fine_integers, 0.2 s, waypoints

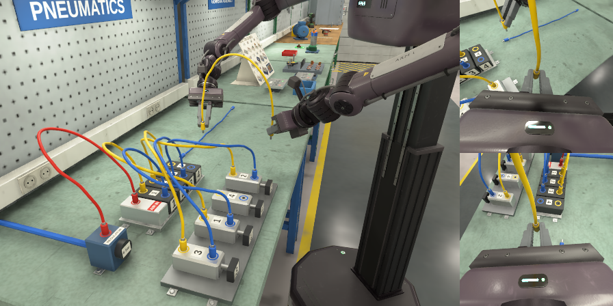R 575 -165 138, 29 71 -64, 93 -36 2, 12. L 409 6 159, 24 -79 -57, -96 -27 -4, 12. Base. Camera 785 808 510, -26 -86 -43, -96 29 0
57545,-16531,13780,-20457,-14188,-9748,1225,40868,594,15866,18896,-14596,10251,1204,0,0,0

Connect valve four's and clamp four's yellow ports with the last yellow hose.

57493,-16612,13789,-20435,-14161,-9778,17,40830,513,15889,18909,-14613,10245,20,321,134,210
